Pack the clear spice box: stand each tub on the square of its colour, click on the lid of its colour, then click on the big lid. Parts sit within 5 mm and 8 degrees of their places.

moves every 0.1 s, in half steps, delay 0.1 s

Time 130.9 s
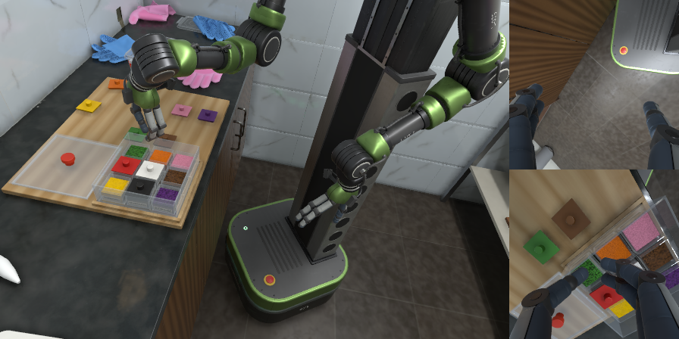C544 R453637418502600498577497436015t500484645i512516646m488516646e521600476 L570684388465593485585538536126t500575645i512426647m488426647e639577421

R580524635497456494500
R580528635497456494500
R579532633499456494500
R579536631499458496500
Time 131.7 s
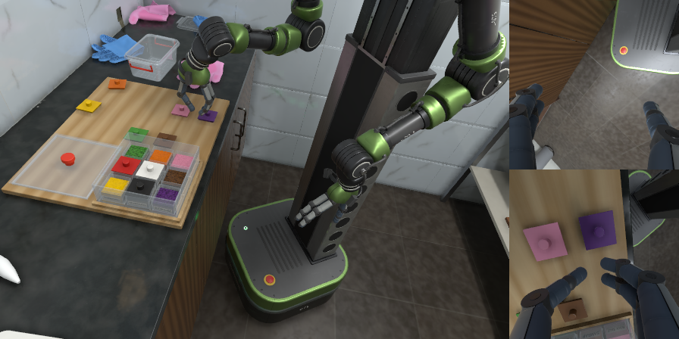C544 R478647459509600498597491478017t500482646i512517646m488516646e558599511 L570684389465593485585538536126t500575645i512426647m488426647e639577421

R523514539500486498500
R511508518
hold
hold
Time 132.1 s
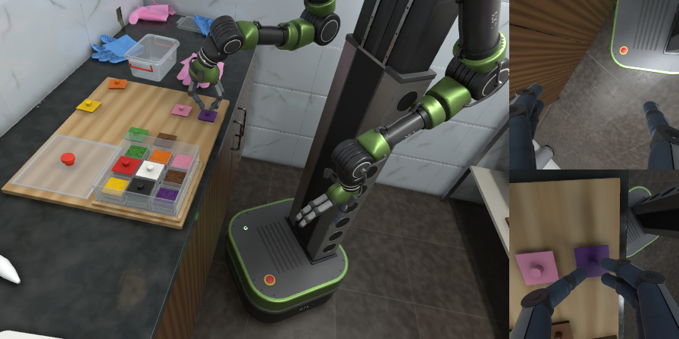C544 R482650466510599498599490486017t500482646i512517646m488516646e564597514 L570684389465593485585538536126t500575645i512426647m488426647e639577420

hold
hold
hold
R500500498
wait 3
R498518498
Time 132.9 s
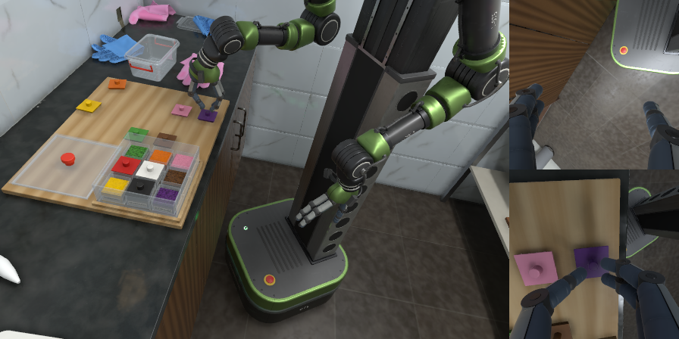C544 R482650466510599498599490486017t500482646i512517646m488516646e564597514 L570684389465593485585538536126t500575645i512426647m488426647e639577420

R498534498t500505500i500496500m500496500
R498538500
R500528500t500506500i500495500m500495500
Rt500506500i500495500m500495500
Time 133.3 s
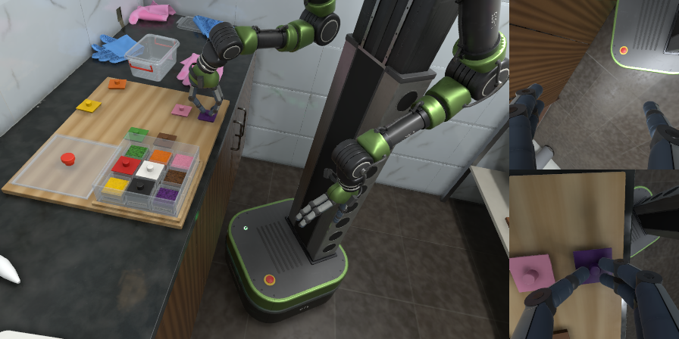C544 R481655466510599498599490486009t500487646i512513646m488513647e564597513 L570684389465593485585538536126t500575645i512426647m488426647e639577420

R502508500t500505500i500495500m500500501
R502508500t500501500i500499500m500499500
Rt500504498i500496498m500495498
Rt500509495i500492496m500491496
Rt500512494i500490495m500489495
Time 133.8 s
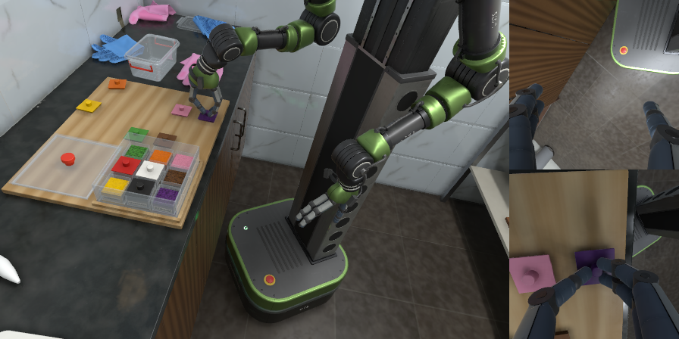C544 R481655466510600498599490486006t500489645i512512647m488512647e564597513 L570684389465593485585538536126t500575645i512426647m488426647e639577421

R502502500t500511495i500491496
R502494500
R501480492
R498458474
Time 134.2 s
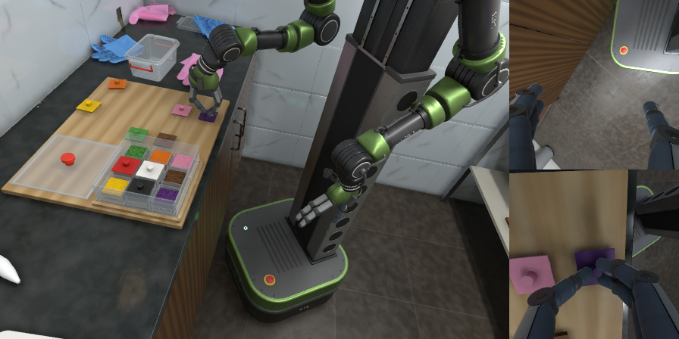C544 R482655465510599498599490486004t500490644i512511646m488511646e564597514 L570684389465593485585538536126t500575645i512426647m488426647e639577421

R491442445
R483434412
R478436382
R476442360500502500500
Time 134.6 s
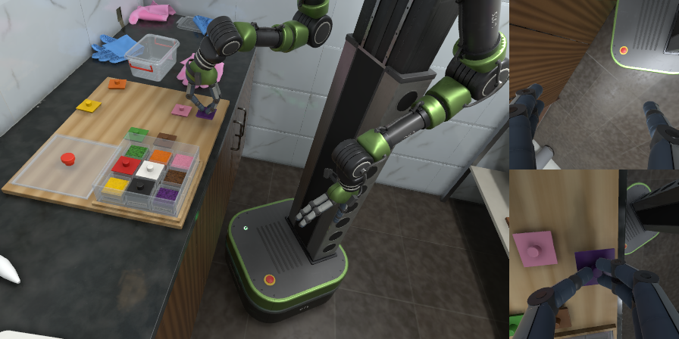C544 R480646456510599498599490486004t500490644i512511646m488511646e558599512 L570684389465593485585538536126t500575645i512426647m488426647e639577421

R475450350
R476458346
R475464344
R475468344
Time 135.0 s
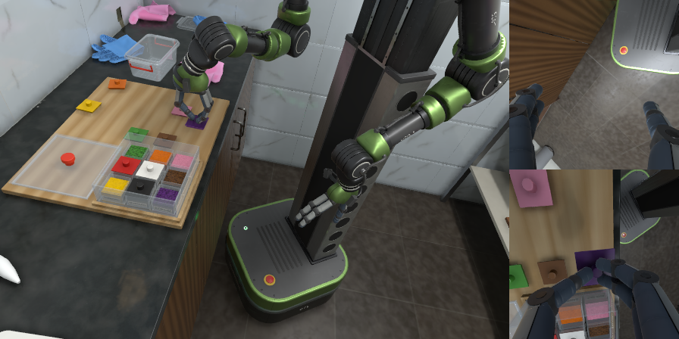C544 R475638429510600499598490485003t500490644i512511646m488511646e537603494 L570684388465593485585538536126t500575645i512426647m488426647e639577420

R475472342
R475478342
R473482342
R473488342
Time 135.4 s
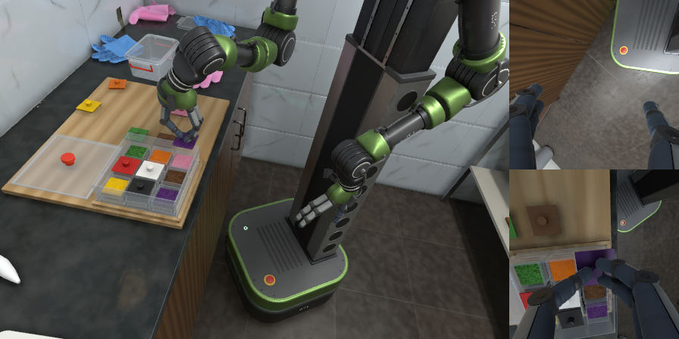C544 R472634407510599499598490485003t500490644i512511646m488511646e527601479 L570684388465593485585538536126t500575645i512426647m488426647e639577420

R475492350498502500500
R479500364
R483506389
R488514417
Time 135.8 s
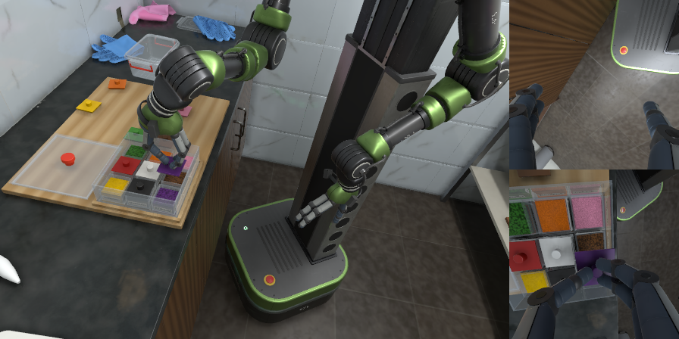C544 R467634380510599499598490485003t500490644i512511646m488511646e517591454 L570684388465593485585538536126t500575645i512426647m488426647e639577420

R491514449
hold
hold
hold
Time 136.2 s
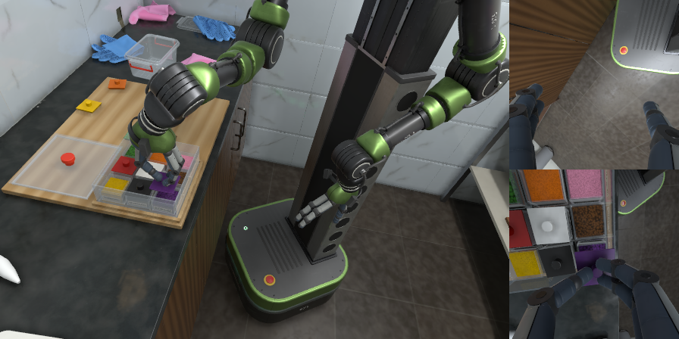C544 R466636373510599498598490485003t500490644i512511646m488511646e515588449 L570684388465593485585538536126t500575645i512426647m488426647e639577420

hold
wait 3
R503498504
hold
hold
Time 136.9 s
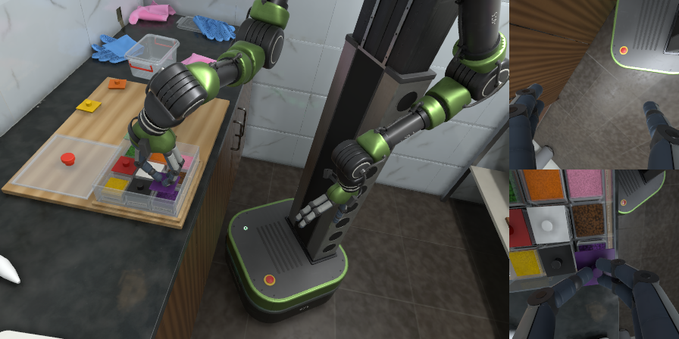C544 R466636373510599498598490485003t500490644i512511646m488511646e515588449 L570684388465593485585538536126t500575645i512426647m488426647e639577420

hold
R497516505493500493500
R493534507484500487500
R493544507483500485500
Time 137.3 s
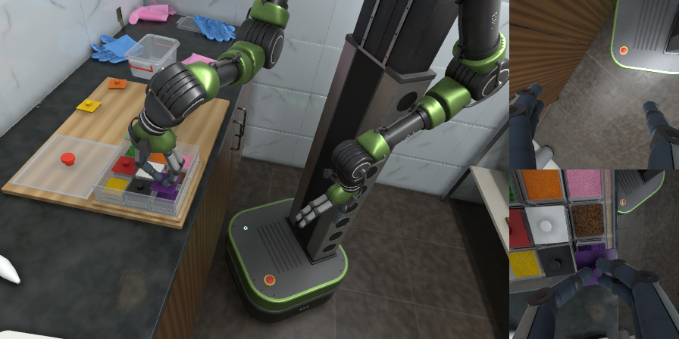C544 R466638374513599495598487485003t500490644i512511646m488511646e515589451 L570684388465593485585538536126t500575645i512426647m488426647e639577420

R497540505486500490500
R500530502491500495500
R502520502
R499510504
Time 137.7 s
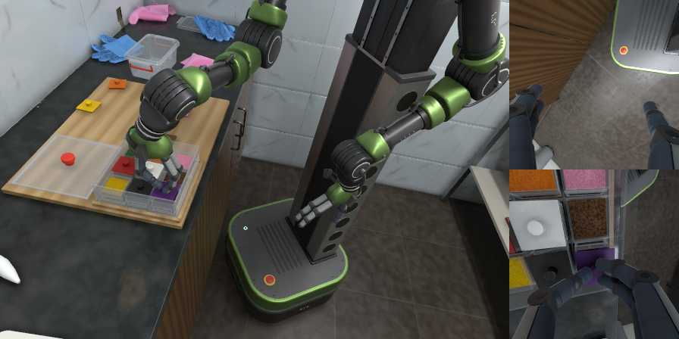C544 R465643374517598489597481486003t500490644i512511646m488511646e514590453 L570684388465593485585538536126t500575645i512426647m488426647e639577421

R497506507500500500500
R497506507507500505500
R500508502514500510500
R506512497516500513500
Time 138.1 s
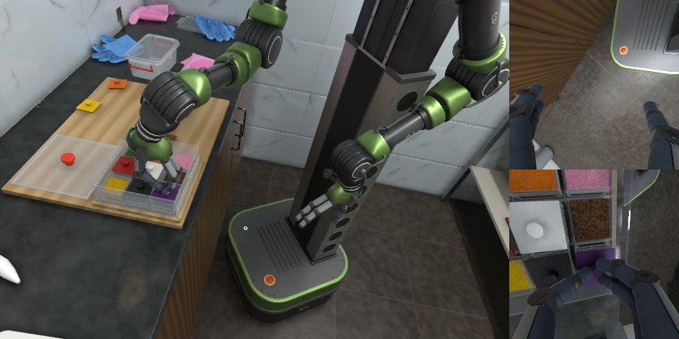C544 R465645374516598492598483486003t500490644i512511646m488511646e514590453 L570684388465593485585538536126t500575645i512426647m488426647e639577420

R507516493514500512500
R507522495509500507500
R504530499
R504536501
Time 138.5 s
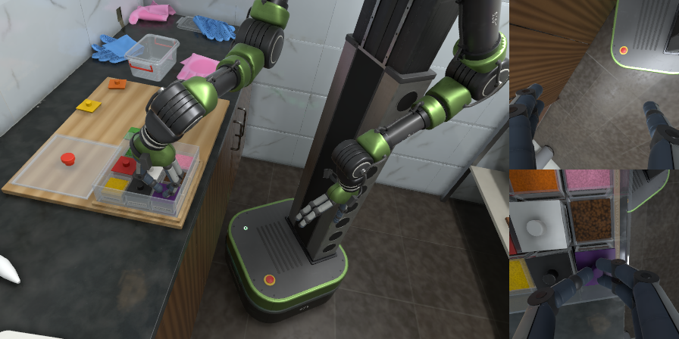C544 R465646374510599498598490485003t500491643i512512646m488511646e515588449 L570684389465593485585538536126t500575645i512426647m488426647e639576420

R504540501
R504540501
R504540501502500498500
hold
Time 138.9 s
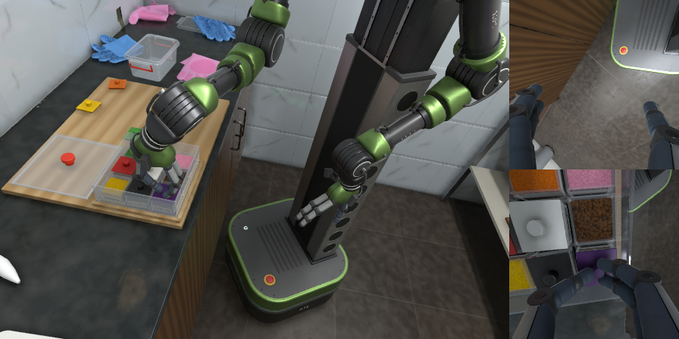C544 R465646374509600498598490485003t500492642i512512645m488512646e514588449 L571684389465593485585538536126t500575645i512426647m488426647e639577420

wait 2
R504520501
R504502501
R504486501
R504476501
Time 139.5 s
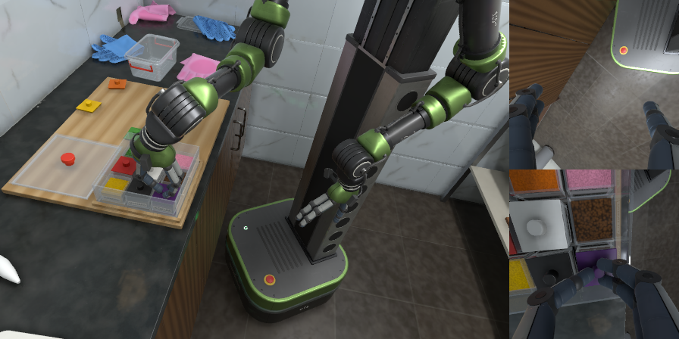C544 R465646374510599498598490485003t500492643i512512645m488511646e515589449 L570684389465593485585538536126t500575645i512426647m488426647e639577421

R504476501
hold
R503490504
hold
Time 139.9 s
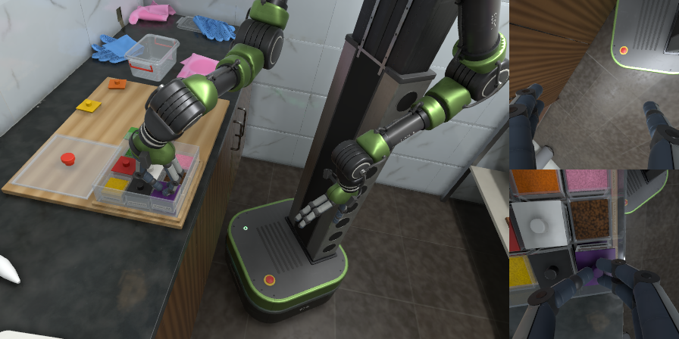C544 R466643373510599499598489485003t500491644i512511646m488511646e515589449 L570684388465593485585538536126t500575645i512426647m488426647e639577421

hold
hold
hold
hold
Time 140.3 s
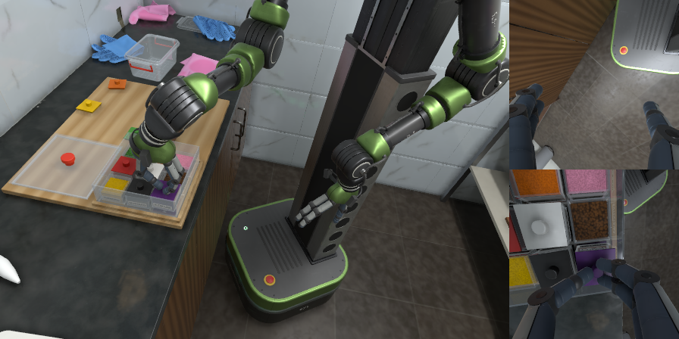C544 R466643373511599499598489485003t500491644i512511646m488511646e515588449 L570684388465593485585538536126t500575645i512426647m488426647e639577421

R503504504500498500500
R503512504500496500500i500491497m500491497
R503516504t500505498i500494498m500495498
R500514502t500498501i500501500m500501500
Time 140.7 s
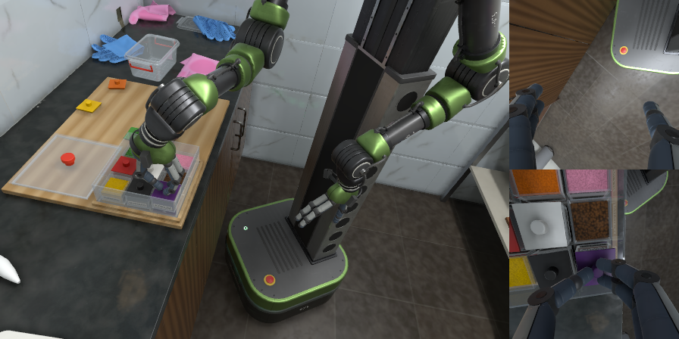C544 R466644374511599499598489486003t500491644i512511646m488511646e515589450 L570684388465593485585538536126t500575645i512426647m488426647e639577421

Rt500492501i500505500m500505500
Rt500492501m500506500
Rt500492501i500505500
hold
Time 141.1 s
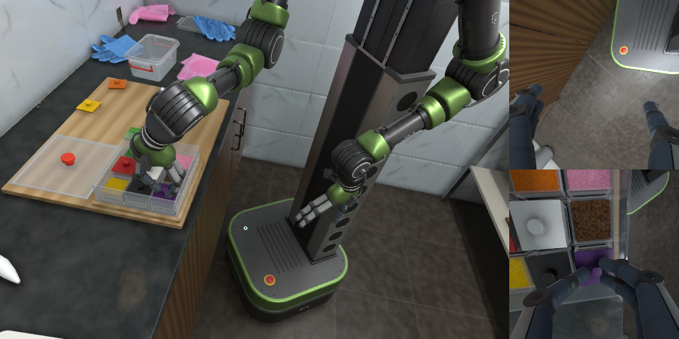C544 R466645374511599499598489486013t500485645i512515646m488515646e515589450 L570684388465593485585538536126t500575645i512426647m488426647e639577421

Rt500496501i500501500
Rt500496501
R500496502t500493501i500502500m500503500
R500488502t500493501
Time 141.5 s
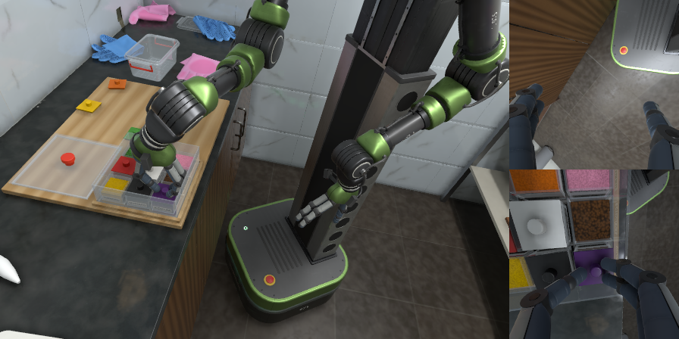C544 R466645374511599499598489486019t500481645i512517646m488517646e515589450 L570684388465593485585538536126t500575645i512426647m488426647e639577421

R500474502t500494501
R500462502t500499500
R492458514500502500500t500502499m500499500
R475460535500506502500t500507498i500497499m500496499
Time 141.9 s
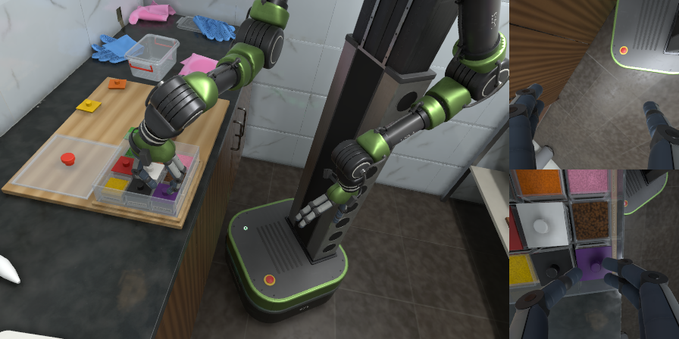C544 R465640374511599499598489486026t500477646i512519646m488520646e515589450 L570684388465593485585538536126t500575645i512426647m488426647e639577420

R452470563500512502500t500505500i500497501m500497501
R428480589501518504500
R413490608501520504500t500502500i500498500m500498500
R406496615501522504500t500501500i500499500m500499500
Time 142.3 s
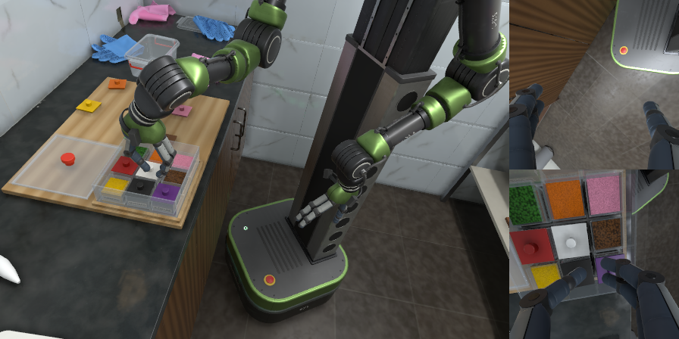C544 R458637383509600498597491480019t500481645i512517647m488517647e513590453 L570684388465593485585538536126t500575645i512426647m488426647e639577421

R405500620501522504500
R404502618501522504500i500501500
R404506618503522504500
R404508616503522504500
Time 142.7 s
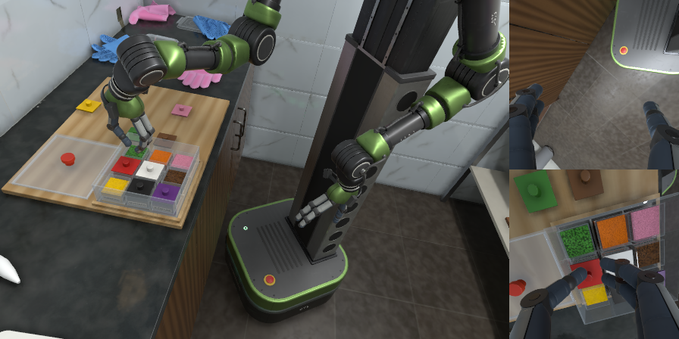C544 R440637404507600497594493466017t500482645i512516646m488516647e509593464 L570684388465593485585538536126t500575645i512426647m488426647e639577421

R404510618503522504500
R406512617503522506500
R406514617503522506500
R406516617503520506500
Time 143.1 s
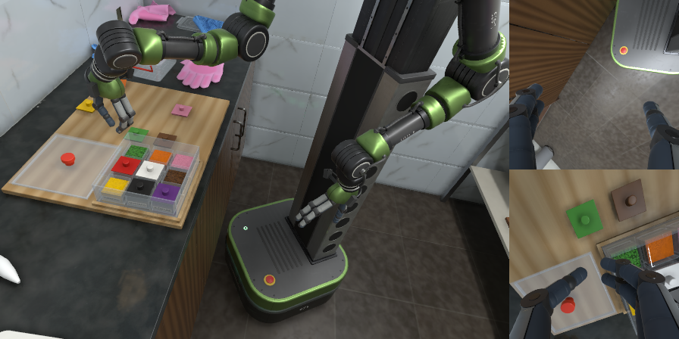C544 R424639423505600498589495455017t500482645i512517646m488516647e504594469 L570684388465593485585538536126t500575645i512426647m488426647e639577421

R406518617503520504500
R406520617503522504500
R406522615503522504500
R406524615503522506500
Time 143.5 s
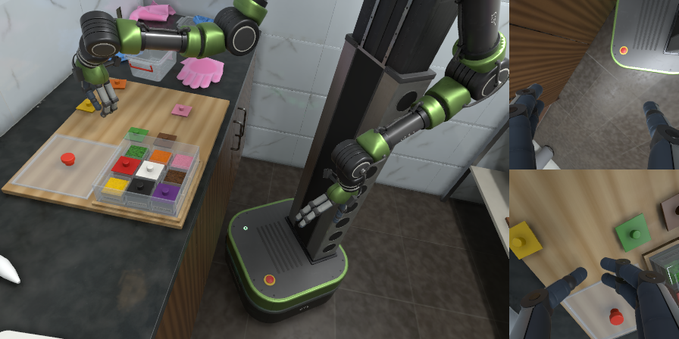C544 R408642442503600498583497444017t500482645i512517646m488516647e497592474 L570684388465593485585538536126t500575645i512426647m488426647e639577421

R411528608503520506500
R419528599503520506500
R435528580503516504500
R454528561500512502500
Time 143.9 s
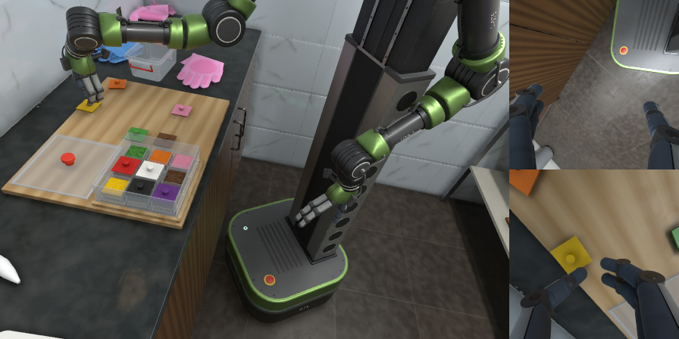C544 R394647459501600500576499435017t500482645i512517646m488516647e488588477 L570684388466593485585538536126t500575645i512426647m488426647e639577421

R472522537500508502500
R487512518
hold
hold
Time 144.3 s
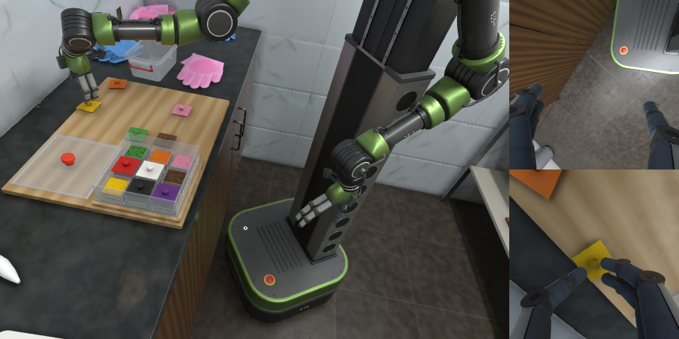C544 R390650463500600500574500433017t500482645i512517646m488516647e485586478 L570684388466593485585538536126t500575645i512426647m488426647e639577421

hold
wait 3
R502498498
hold
hold
